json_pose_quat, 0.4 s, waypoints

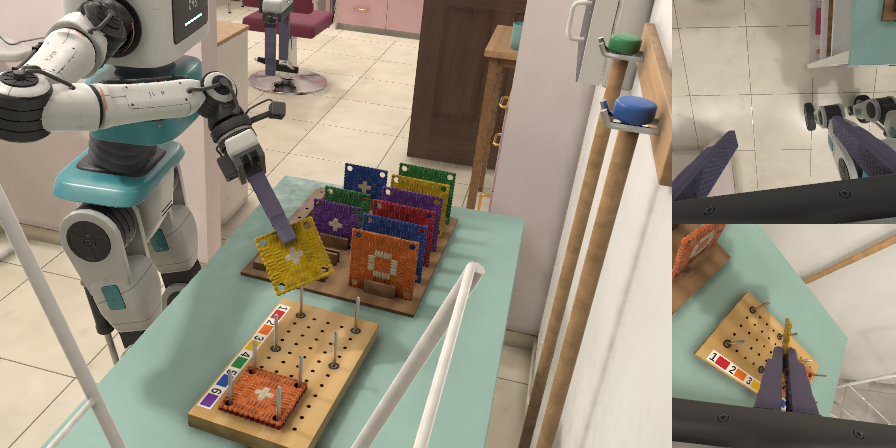R 451 -447 189, 58 -42 -69, 17 -77 61, 5. L 241 350 222, 0 0 -100, 0 -100 0, 128. Base. Camera 669 -1453 775, -12 87 -48, 98 17 6
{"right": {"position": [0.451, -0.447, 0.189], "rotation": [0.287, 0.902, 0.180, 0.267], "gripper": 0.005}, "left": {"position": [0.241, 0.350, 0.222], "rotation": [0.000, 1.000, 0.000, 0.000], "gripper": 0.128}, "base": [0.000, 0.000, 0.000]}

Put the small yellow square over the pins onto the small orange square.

{"right": {"position": [0.453, -0.523, 0.169], "rotation": [0.396, 0.790, 0.302, 0.359], "gripper": 0.000}}
